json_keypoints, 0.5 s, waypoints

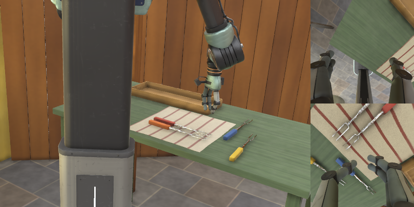R 404 -417 104, 0 0 -100, 95 31 0, 25, tips 0 -21 146, 12 20 147, -12 21 147. L 617 60 240, 0 0 -100, 0 -100 0, 126, tips 0 75 145, 12 -74 147, -12 -74 147. Base. Camera -1130 -110 660, 94 -5 -34, -3 -100 6
{"right": {"points": [404.3, -416.6, 223.6, 383.3, -423.4, 103.5, 425.7, -409.7, 103.6], "thumb": [0.0, -21.3, 145.5], "index": [11.5, 20.3, 147.2], "middle": [-11.5, 20.6, 146.7]}, "left": {"points": [617.8, 59.5, 360.3, 617.5, -13.3, 240.2, 617.4, 132.8, 240.4], "thumb": [0.0, 75.1, 145.4], "index": [11.5, -74.1, 146.5], "middle": [-11.5, -74.1, 146.5]}, "base": [0.0, 0.0, 0.000]}

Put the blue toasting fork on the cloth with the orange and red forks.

{"right": {"points": [378.9, -517.3, 222.7, 365.1, -535.0, 102.8, 391.7, -500.1, 102.6], "thumb": [0.0, -21.4, 145.5], "index": [11.5, 20.4, 147.1], "middle": [-11.5, 20.7, 146.6]}, "left": {"points": [617.4, 59.6, 360.2, 617.3, -13.3, 240.2, 617.2, 132.8, 240.3]}, "base": [-0.1, -0.1, 0.000]}
